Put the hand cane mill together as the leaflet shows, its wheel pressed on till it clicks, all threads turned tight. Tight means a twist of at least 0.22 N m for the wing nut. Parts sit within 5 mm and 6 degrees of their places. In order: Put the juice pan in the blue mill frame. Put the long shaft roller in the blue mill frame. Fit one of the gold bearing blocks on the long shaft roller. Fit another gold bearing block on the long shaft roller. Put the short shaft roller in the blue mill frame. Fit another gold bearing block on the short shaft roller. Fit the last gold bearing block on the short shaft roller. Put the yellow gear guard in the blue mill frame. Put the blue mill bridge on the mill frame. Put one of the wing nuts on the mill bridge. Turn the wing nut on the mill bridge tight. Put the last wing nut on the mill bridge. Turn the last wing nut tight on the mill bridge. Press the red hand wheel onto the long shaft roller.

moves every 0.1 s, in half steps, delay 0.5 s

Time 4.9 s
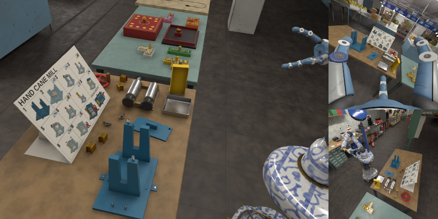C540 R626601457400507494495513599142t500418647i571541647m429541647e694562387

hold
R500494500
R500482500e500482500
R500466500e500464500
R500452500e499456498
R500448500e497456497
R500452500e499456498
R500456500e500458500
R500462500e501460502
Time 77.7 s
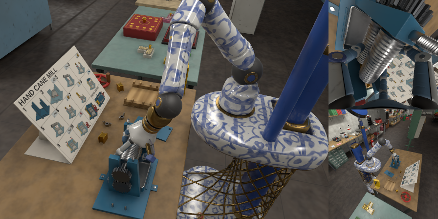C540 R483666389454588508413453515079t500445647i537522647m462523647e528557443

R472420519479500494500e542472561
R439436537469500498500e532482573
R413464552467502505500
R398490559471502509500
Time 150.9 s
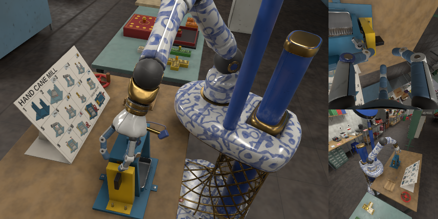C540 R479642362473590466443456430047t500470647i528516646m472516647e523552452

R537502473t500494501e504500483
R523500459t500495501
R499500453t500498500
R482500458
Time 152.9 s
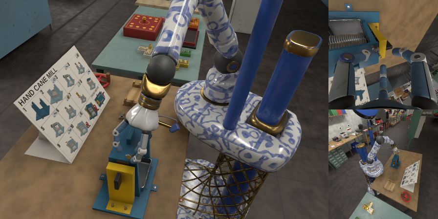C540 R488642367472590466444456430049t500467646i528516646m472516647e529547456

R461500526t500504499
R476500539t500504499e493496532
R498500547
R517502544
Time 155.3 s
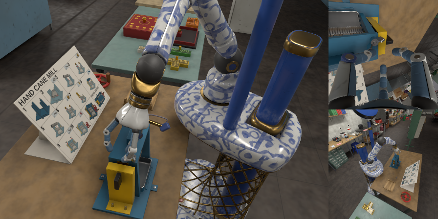C540 R482643369473590465445456429045t500472646i528516646m472516647e525549457

R512508490535424501500
R513514491538438507500
R512516495535456510500
R507516496528472510500
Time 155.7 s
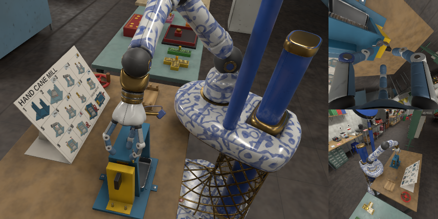C540 R484642369494594465484465408049t500467647i528516646m472516647e514557464

R504512499517486507500
hold
hold
hold
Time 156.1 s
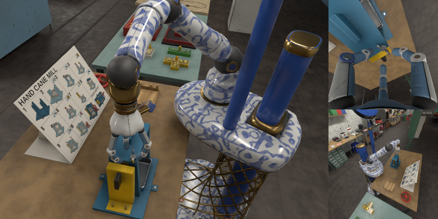C540 R486644367504599490534489406048t500468647i528516646m472516647e505569453

Rt500510500i491495500m508495500
Rt500515500i488493501m513493500
Ri488494501m512493500
Ri493496500
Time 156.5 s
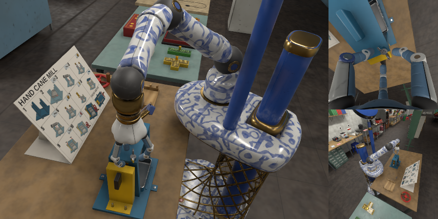C540 R487646367501600501543500410048t500468647i528516646m472516647e506571445

hold
Ri498499499
Ri497498498
Ri496498498
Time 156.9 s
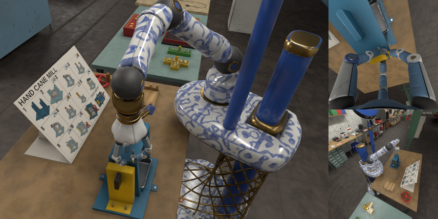C540 R487646367501600501542500409029t500479647i520511647m480512647e506571445

Ri495497497
Ri495497497
Ri494497498
Ri495498498
R498500501500506500500i495499499
R500504503500530500500i495500499e500498503
R500506506500560500500i496501500
R497506508501584502500i496502500
R495504507501598502500i497502500
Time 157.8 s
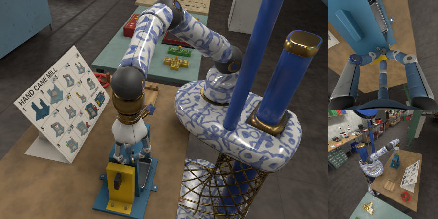C540 R487646367501600501542500409018t500483647i515508646m485509647e506570445

R497500508501602502500i498501499
R498500510500604500500e517482498
R499500508500604500500i498500498e517482498
R502500509502604499500t500500499i497499497
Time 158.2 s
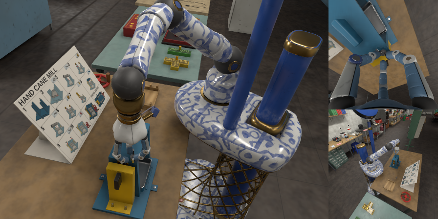C540 R487646368501600500521500402018t500483647i514508646m485509647e507569446

R504500507503604500500i496498497
R507498508501604502500i494498497
R508498506501606502500i492497498
R510498505500604500500t500500501i490498498
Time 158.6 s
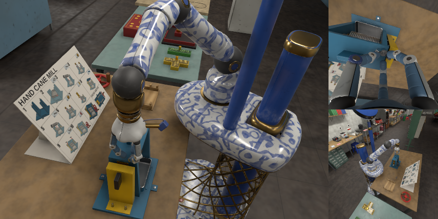C540 R487647370500600500449500414019t500483647i516510647m485509647e511565445

R510498502500604500500i487497498e520486493
R510498502503602500500
R509500498503592500500i493501498
R507500496500576500500i488502495
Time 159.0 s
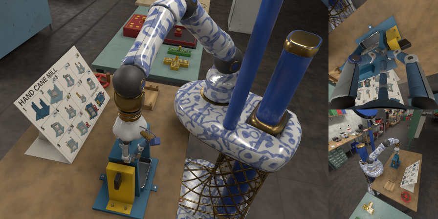C540 R487647371500600500403501475020t500483646i517509646m485509647e517560443

R503502497500546500500t500499500i484505494
Rt500497500i478506492
Rt500494501
Rt500492501
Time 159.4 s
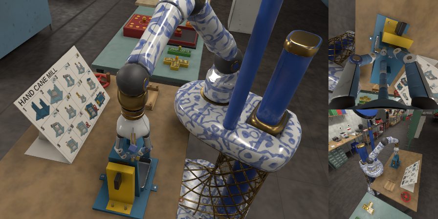C540 R489646373501600500413500549021t500483647i520507649m485509647e522557441

R496500498500500500500t500498501i484500495
R495498497500486500500t500500501i495501499
R495496497499472498500i501501500
R493496498499464498500t500499500i502501500m499501500
